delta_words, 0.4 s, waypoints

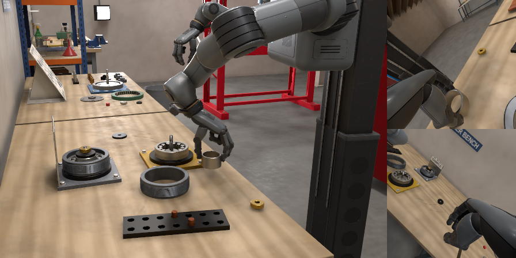R -31 225 1639, 0 100 1, -89 0 -47, 17, tips 17 30 124, 25 63 125, 6 63 125, -13 40 67. L 58 428 1099, 0 100 0, -99 0 15, 53, tips 16 -9 124, 26 -78 125, 6 -78 124, -13 -42 58. Camera 492, 0 30 95, 100 0 0

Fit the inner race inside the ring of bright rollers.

R right 0 close 1t501500500i500500500r500500500 L left 32 up 76 away 26 ccw 11 close 15t501478497i499512498m500511497r500499498
